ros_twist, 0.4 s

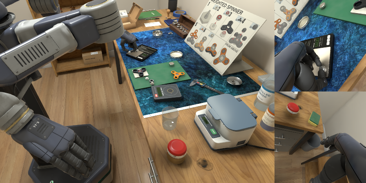R 266 -470 187, 0 0 -100, 94 -34 0, 96, tips 15 -12 123, 21 106 124, 4 106 125, -13 107 122, -28 104 102. L 446 316 22, -1 0 -100, -97 24 1, 2, tips 18 -34 106, 19 -58 108, 7 -44 64, -10 -42 58, -21 -41 52. Base. Camera 429 -732 594, 3 76 -65, 100 -9 -5

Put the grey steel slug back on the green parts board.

right_twist: {linear: {x: 0.000, y: 0.000, z: 0.000}, angular: {x: 0.00, y: 0.00, z: 0.00}}
right_gripper: {position: 0.096}
right_thumb: {thumb_x: 0.000, thumb_y: 0.000, thumb_z: 0.000}
right_index: {index_x: 0.000, index_y: 0.000, index_z: 0.000}
right_middle: {middle_x: 0.000, middle_y: 0.000, middle_z: 0.000}
right_ring: {ring_x: 0.000, ring_y: 0.000, ring_z: 0.000}
right_little: {little_x: 0.000, little_y: 0.000, little_z: 0.000}
left_twist: {linear: {x: 0.000, y: 0.000, z: 0.000}, angular: {x: 0.00, y: 0.00, z: 0.00}}
left_gripper: {position: 0.007}
left_thumb: {thumb_x: 0.000, thumb_y: 0.003, thumb_z: 0.000}
left_index: {index_x: -0.003, index_y: -0.006, index_z: 0.000}
left_middle: {middle_x: 0.000, middle_y: 0.002, middle_z: 0.017}
left_ring: {ring_x: 0.000, ring_y: 0.001, ring_z: 0.009}
left_little: {little_x: -0.001, little_y: 0.000, little_z: 0.006}
cmd_vel: {linear: {x: 0.000, y: 0.000}, angular: {z: 0.000}}
